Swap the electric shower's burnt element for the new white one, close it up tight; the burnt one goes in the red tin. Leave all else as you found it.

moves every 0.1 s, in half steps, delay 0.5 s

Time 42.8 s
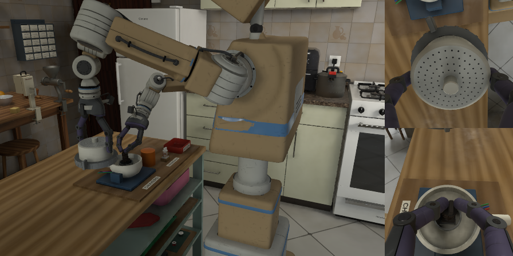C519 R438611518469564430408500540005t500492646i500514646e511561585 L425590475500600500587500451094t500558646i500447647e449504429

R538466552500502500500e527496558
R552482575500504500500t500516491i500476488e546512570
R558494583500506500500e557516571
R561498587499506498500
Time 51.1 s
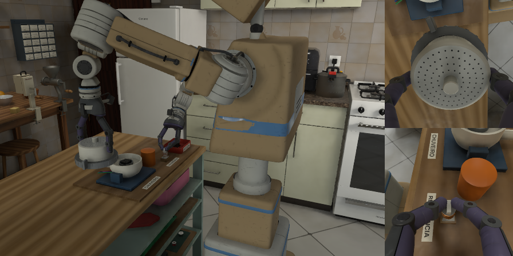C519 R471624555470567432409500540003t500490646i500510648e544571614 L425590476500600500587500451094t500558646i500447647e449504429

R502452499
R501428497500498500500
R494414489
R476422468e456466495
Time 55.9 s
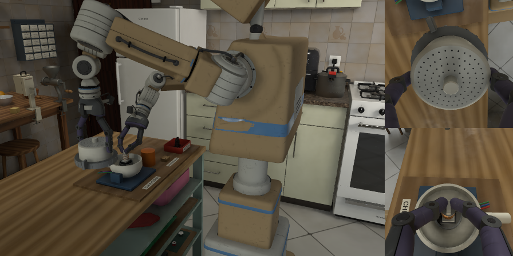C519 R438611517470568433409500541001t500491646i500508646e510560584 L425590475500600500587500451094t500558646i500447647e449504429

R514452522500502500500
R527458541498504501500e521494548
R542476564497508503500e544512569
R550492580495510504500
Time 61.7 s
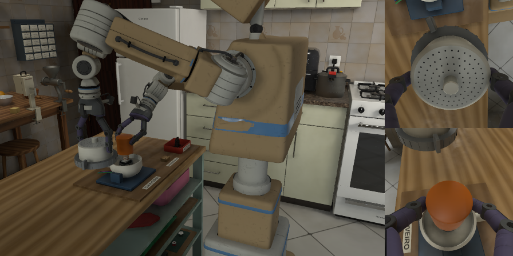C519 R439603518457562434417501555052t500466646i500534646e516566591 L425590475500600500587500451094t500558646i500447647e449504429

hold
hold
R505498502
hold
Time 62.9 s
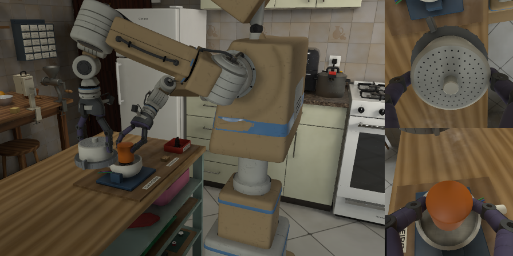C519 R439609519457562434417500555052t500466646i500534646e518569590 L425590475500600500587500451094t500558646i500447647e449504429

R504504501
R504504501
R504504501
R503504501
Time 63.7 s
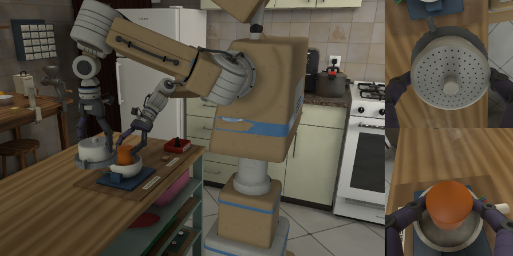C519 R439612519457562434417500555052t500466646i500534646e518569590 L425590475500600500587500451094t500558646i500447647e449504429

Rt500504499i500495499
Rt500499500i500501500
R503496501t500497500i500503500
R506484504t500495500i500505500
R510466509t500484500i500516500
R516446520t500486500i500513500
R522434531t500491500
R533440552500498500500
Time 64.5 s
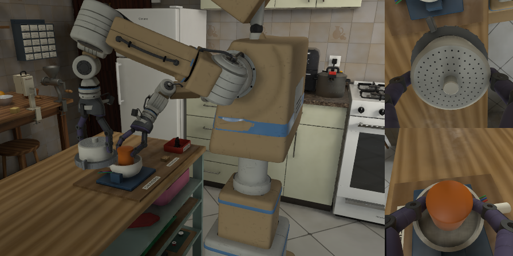C519 R439613519457562434417500555053t500465646i500535646e518570590 L425590475500600500587500451094t500558646i500447647e449504429

R545454573500496500500 L505496502
R552468586500494500500 L508496516
R556476592500494500500e551480567 L512496534
R557480594500494500500 L522496560
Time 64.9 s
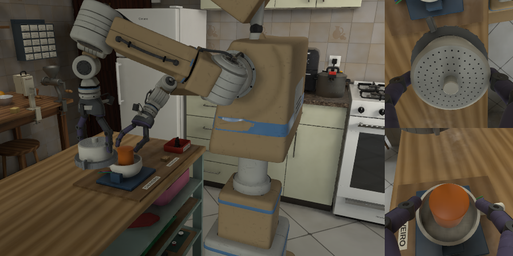C519 R440607521456562434417500555079t500451646i500547647e519568593 L425590475500600500587500451094t500558646i500447647e449504429

R557480594499494498500 L528494585
R554480591497494499500 L532494601
R548482581 L532494601
R538486559500496500500 L535494602e533504603
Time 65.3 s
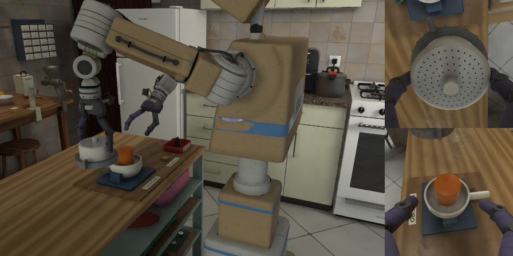C519 R449597535457562434416500554084t500449646i500550646e526565605 L426590477500600500587500451094t500558646i500447647e449504430

R524490536 L533500599
R512494517 L525520576
L516542550
L507558521
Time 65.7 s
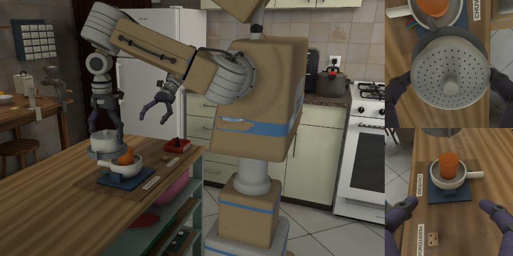C519 R459593553459562433414500551084t500449646i500550646e539561618 L430589491500600499587500451094t500558646i500447647e450504446

L503564503
R501496496 L501554497
L501538496
L503518497
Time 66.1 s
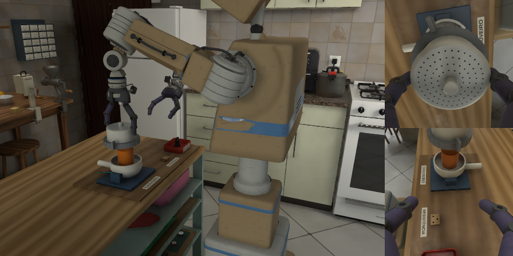C519 R466591565461561431413500550084t500449646i500550646e545558622 L436590513500600499587499451094t500558646i500447647e457507466

hold
L502498495
hold
hold
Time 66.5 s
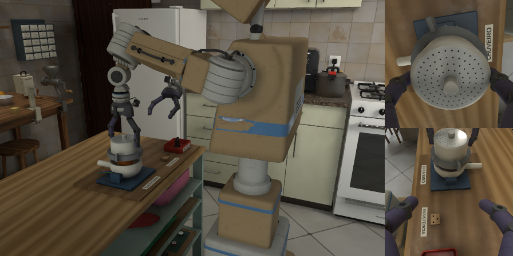C519 R466591565461562432413500550084t500449646i500550646e545558622 L438603518500600499587499451094t500558646i500447647e457516470

hold
R502496495 L501496496
R500496494 L502496493
R500498494 L502496493
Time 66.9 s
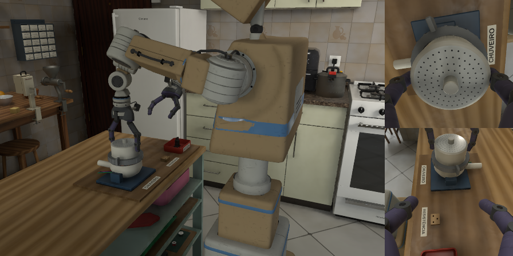C519 R466591565461561431413500550084t500449646i500550646e545558622 L438607519500600500587500451094t500558646i500447647e456518470

hold
hold
hold
L502498495
L502502495
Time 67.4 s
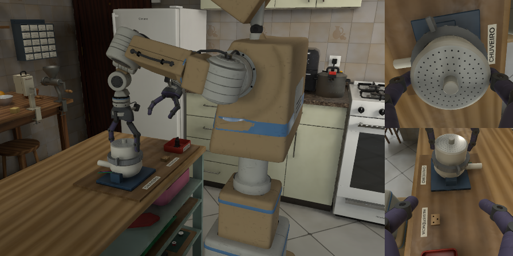C519 R466591565461561431413500549084t500449646i500550646e545558622 L438607518500600500587500451094t500558646i500447647e456518470

L501504497
L501506497
L503506497
L503504497
L503502497
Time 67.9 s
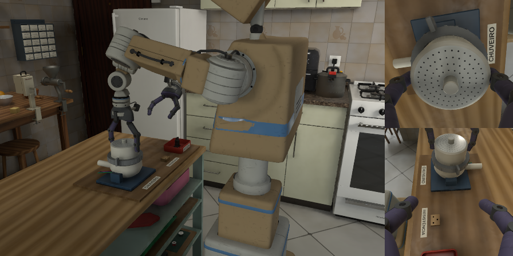C519 R466591565461561431413500549084t500449646i500550646e545558622 L438607518500600500587500451094t500558646i500447647e456518470

L503502497
L502502495
L501504496
L501504497
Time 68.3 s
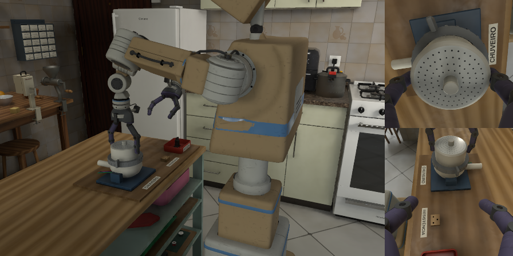C519 R466591565461561431413500550084t500449646i500550646e545558622 L437609518500600500587500451094t500558646i500447647e456519470

L503500497
hold
hold
Lt500489501i500519500
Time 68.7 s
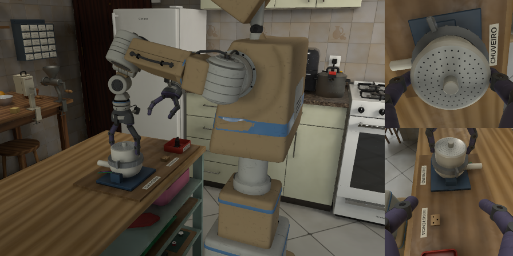C519 R466591565461561431413500550084t500449646i500550646e545558622 L438610518500600500587500451094t500558646i500447647e456520470

Lt500496500i500507500
Lt500501500i500499500
Lt500503500i500497500
Lt500504500i500495500
L503500497t500515499i500483500
L503510497t500512500i500482499
L502520495i500487499
L502524495t500503500
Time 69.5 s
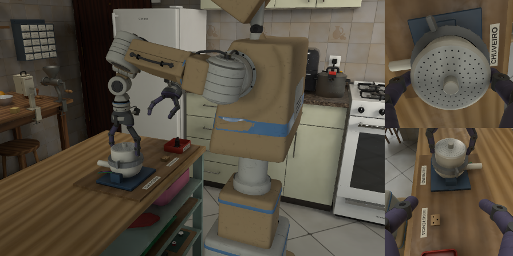C519 R466591565461561431413500550084t500449646i500550646e545558622 L438611518500600500587500451097t500559646i500446647e456521470

L504524494
L504514494t500501500
hold
hold
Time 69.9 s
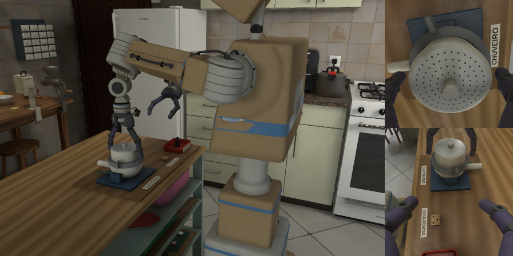C519 R466591565461561431413500550084t500449646i500550646e545558622 L438612518500600500587500451124t500572646i500431647e456521470

hold
Lt500488500i500513500
hold
L501498497t500489500i500512500
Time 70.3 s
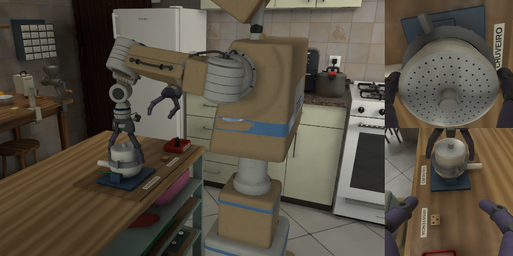C519 R466591565461561431413500550084t500449646i500550646e545558622 L438617517500600499587500451126t500575646i500426646e455525470

L501496497502502499500t500498502i500506503
L501494497502514499500t500491504i500517505
L501496497501532502500t500483505i500528506
L503498497501556502500t500481504i500528504
L503498497500578500500t500479503i500529503
L503498497500592500500
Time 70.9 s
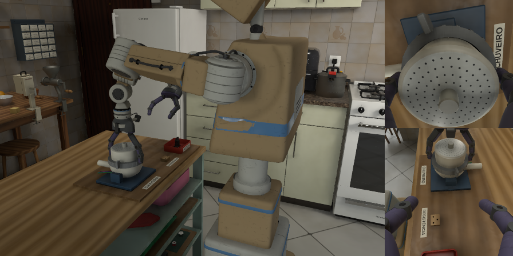C519 R466591565461561431413500550084t500449646i500550646e545558622 L438617518500600500587500451121t500569645i500432645e455525470

L502498495500598500500t500480503
L502498495500600500500i500530503e504494505
L503498497500604500500e501502504
L503498497500600500500e501504504
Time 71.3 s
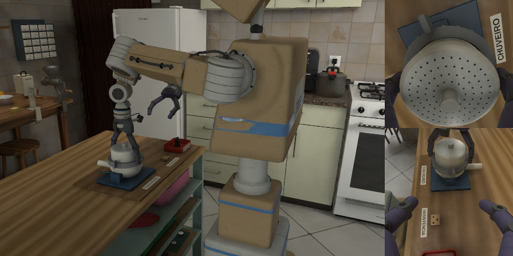C519 R466591565461561431413500549084t500449646i500550646e545558622 L438617518500600500573500431119t500569647i500433647e455523470

L503498497500600500500e501504504
L502498495500602500500
L501498496500604500500e501504504
L501498496500604500500e499512503
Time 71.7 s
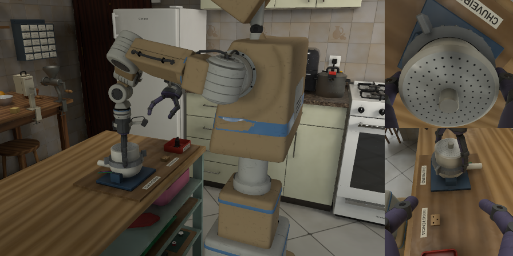C519 R466591565461561431413500550084t500449646i500550646e545558622 L438617518500600500508500400119t500568646i500432647e456521471

L502498495500604500500
L502498495500602500500e501504504
L501498496500602500500
L501498496500602500500e501504504
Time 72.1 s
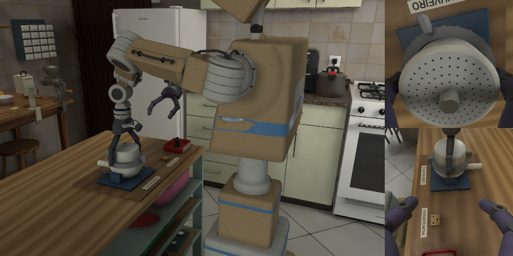C519 R466591565461561431413500549084t500449646i500550646e545558622 L438617518500600500437500422119t500568646i500432647e457520471

L501498496501600502500e501510504
L501498496500602500500e498508501
L501498496500604500500e501506504
L501498496500602500500
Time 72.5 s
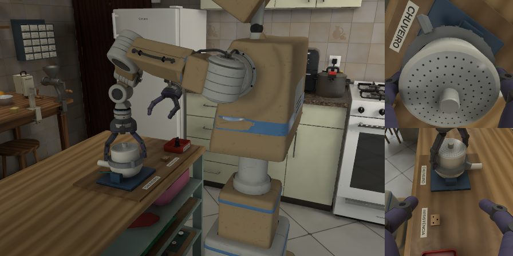C519 R466591565461561431413500550084t500449646i500550646e545558622 L438617518500600500401500489119t500568646i500432647e456521471

L501498496500600500500e505502507
L501498496501600502500e501506502
L499498496501600502500e501504502
L499498496500596500500e501504504
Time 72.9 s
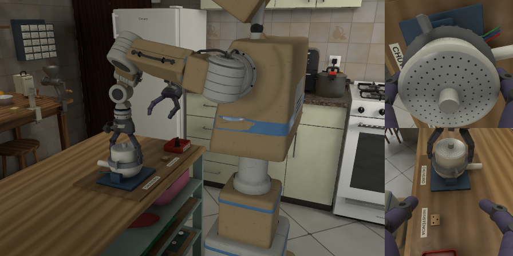C519 R466591565461561431413500550084t500449646i500550646e545558622 L438617518500600500421500562119t500568646i500432647e456521471

L501498496500588500500e501506504
L501498496500566500500
L499498498500544500500
L501498497500524500500
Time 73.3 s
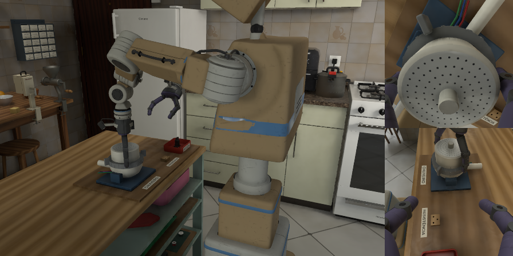C519 R466591565461561431413500550084t500449646i500550646e545558622 L438617518500600500487500599119t500568646i500433647e456521471

hold
hold
Lt500485503i500522503
Lt500495501i500507502
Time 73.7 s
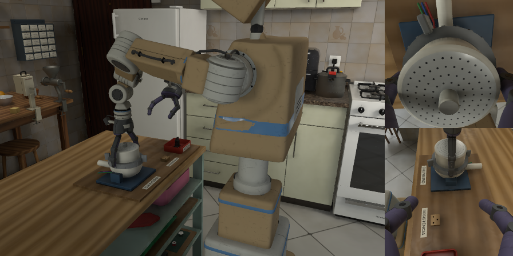C519 R466591565461561431413500550084t500449646i500550646e545558622 L438618518500600500547500588119t500569646i500433647e456521471

Lt500501500i500499500
L501496497501498502500t500503500i500497500
L501494497501484502500t500505500i500495500
L501490497500466500500t500505500i500495500
L503486497500438500500t500502500i500497500
L502482495502412499500
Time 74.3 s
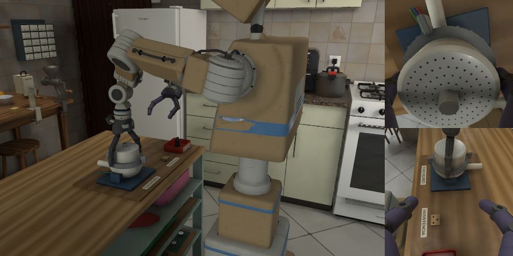C519 R466591565461561431413500550084t500449646i500550646e545558622 L438618518500600500556500583121t500569646i500432647e457520471

L501480496502396499500
L501478496500390500500
L503476497500388500500
L503478497499386498500e501502504
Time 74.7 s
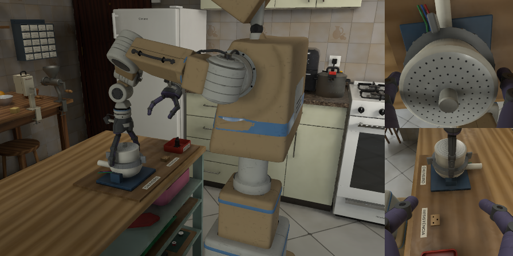C519 R466591565461561431413500550084t500449646i500550646e545558622 L438616518500600500539500592126t500575646i500426646e456520471

L503484497499386498500e505494507
L503490497500388500500e504494505
L503496497500386500500e505500507
L501498496500388500500e505500507
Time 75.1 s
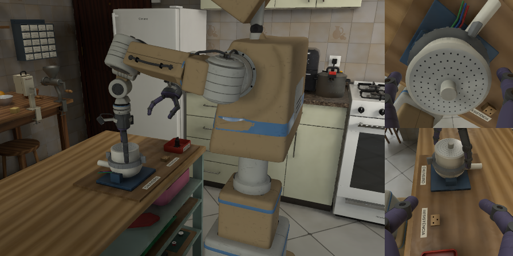C519 R466591565461561431413500550084t500449646i500550646e545558622 L438612518499600500463499593126t500575646i500426646e455522469

L501498497500386500500
L503498497500388500500e502506506
L502508495500388500500e502506506
L502516495500388500500e503516508
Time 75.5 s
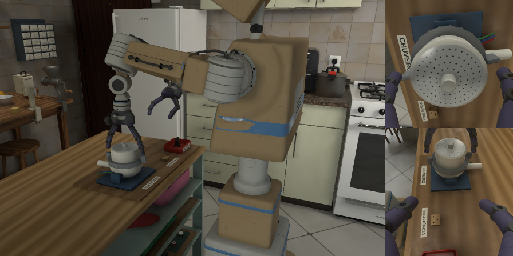C519 R466591565461561431413500550084t500449646i500550646e545558622 L438610518500600500406500533126t500575646i500426646e455521469

L503520497502386499500e499524503
L501518497502386499500e497518503
L503518497500390500500e501520508
L503516497500400500500e503518508
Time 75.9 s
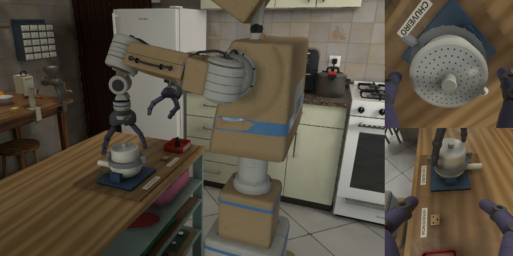C519 R466591565461561431413500549084t500449646i500550646e545558622 L438610518500600500413500450126t500575646i500426646e455522469

L503512497500426500500e503512508
L501506496501454502500e501510504
L501502496501478502500
L501498497500492500500
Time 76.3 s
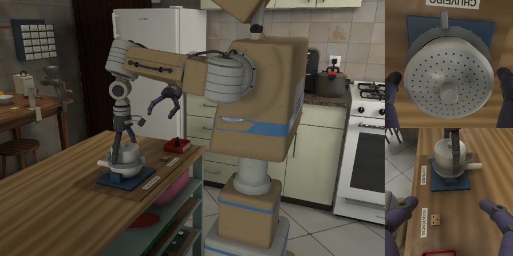C519 R466591565461561431413500550084t500449646i500550646e545558622 L438615518500600500481500402126t500575646i500426646e454525469

L503498497
hold
Lt500495500i500507500
Lt500488500i500513500
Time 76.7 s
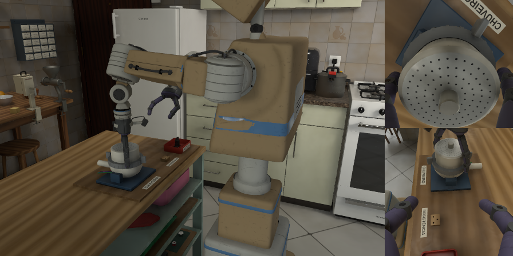C519 R466591565461561431413500550084t500449646i500550646e545558622 L438617518500600500527500404126t500575646i500426646e455528470

L503496497502502499500t500488500i500512500
Lt500493501i500506502
L503496497500502500500t500487505i500523506
L503496497500514500500t500477506i500540505
L501496497500532500500t500472505i500546503
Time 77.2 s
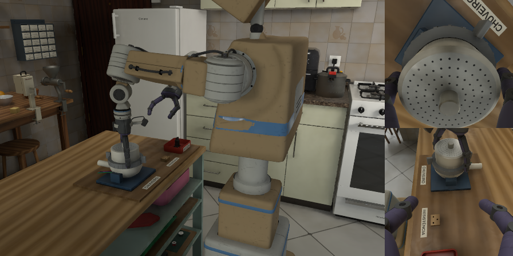C519 R466591565461561431413500550084t500449646i500550646e545558622 L438618518500600500531500405125t500571646i500430647e455528470

L502498495500556500500t500470503i500546501
L502498495501578502500
L502498495501592502500
L502498495500600500500
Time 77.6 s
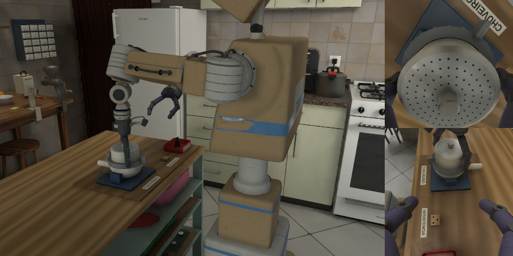C519 R466591565461561431413500549084t500449646i500550646e545558622 L438618518500600500530500405120t500569646i500432646e454528470

L501498496500600500500e507480508
L502498495500602500500
L502498495500600500500
L501498496500602500500e504502505
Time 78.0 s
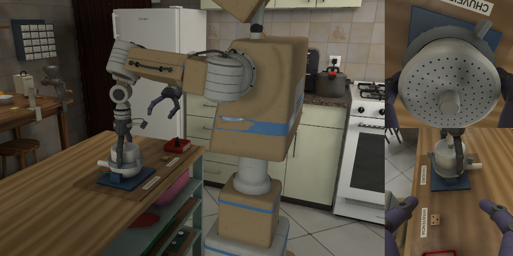C519 R466591565461561431413500550084t500449646i500550646e545558622 L438618518499600500481500402118t500568647i500433647e455526470

L501498496500602500500e501508504
L501498496500600500500e501504504
L501498496500600500500e501502504
L501498496500600500500e501506504
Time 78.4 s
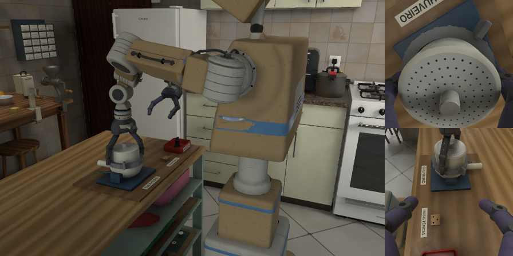C519 R466591565461561431413500550084t500449646i500550646e545558622 L438618518500600500418500443118t500568647i500433647e456522471

L501498496500604500500e501504504
L501498496500604500500e501506504
L501498496500602500500e501504504
L501498496500602500500e501504504
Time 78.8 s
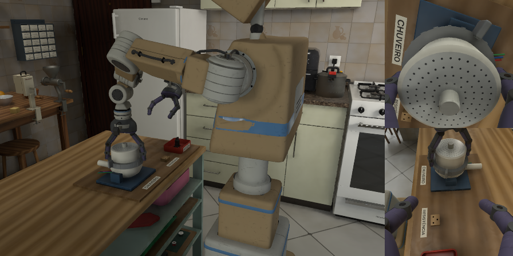C519 R466591565461561431413500550084t500449646i500550646e545558622 L438618518500600500400500507118t500568647i500433647e456521471

L501498496500602500500e501502504
L501498496500602500500e501502504
L501498496501600502500e505506507
L501498497501600502500e501508504
